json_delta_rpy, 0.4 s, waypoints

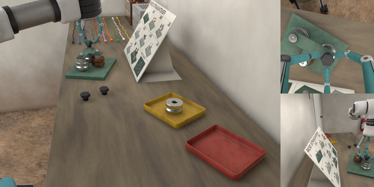R 602 100 112, 0 0 -100, 71 70 0, 41, tips 0 -27 199, 23 14 200, -24 13 199. Base. Camera 72 -1002 465, 53 71 -46, 80 -60 0

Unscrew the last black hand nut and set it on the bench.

{"arm": {"position": {"x": 0.0, "y": 0.4, "z": -0.7}, "rotation": {"roll": 0.2, "pitch": 0.0, "yaw": -35.2}, "thumb": {"thumb_x": 0.0, "thumb_y": -0.7, "thumb_z": 0.2}, "index": {"index_x": 0.3, "index_y": 0.0, "index_z": -0.1}, "middle": {"middle_x": -0.7, "middle_y": 0.5, "middle_z": -0.1}}, "base": {"forward": -0.3, "left": 0.3, "turn_left": 0.0}}
